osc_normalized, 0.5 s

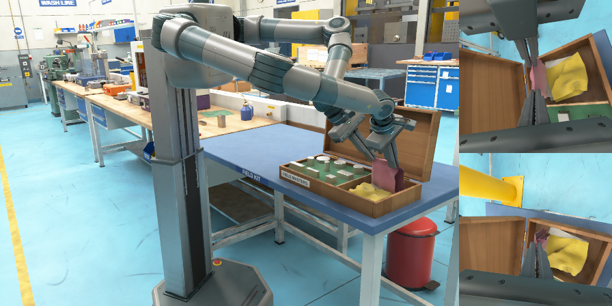R 758 -1 138, 16 52 -84, -42 -74 -53, 4. L 682 42 141, 56 24 -79, -42 -74 -53, 2. Base. Camera 868 -1282 566, -47 83 -30, 88 48 -5

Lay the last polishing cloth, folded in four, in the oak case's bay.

[-0.112, -0.199, -0.127, 0.000, 0.000, 0.000, 1.00, -0.112, -0.197, -0.129, 0.000, 0.000, 0.000, 0.94, 0.000, 0.000, 0.000]
